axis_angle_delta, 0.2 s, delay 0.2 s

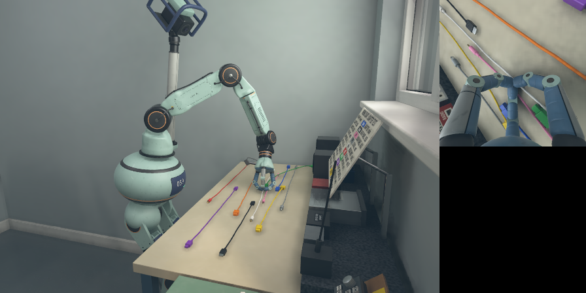R 453 55 8, 6 -57 -82, -6 82 -57, 0, tips 0 -6 134, 7 4 134, -7 4 134. Base. Camera 692 -1206 487, -32 92 -21, 95 32 -3

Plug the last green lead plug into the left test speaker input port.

position: -2.1 0.0 0.5; rotation: -1.00 0.04 0.00 0.1; thumb: 0.0 0.6 -0.2; index: -0.6 -0.3 -0.3; middle: 0.5 -0.3 -0.3
base: 0.0 0.0 0.0
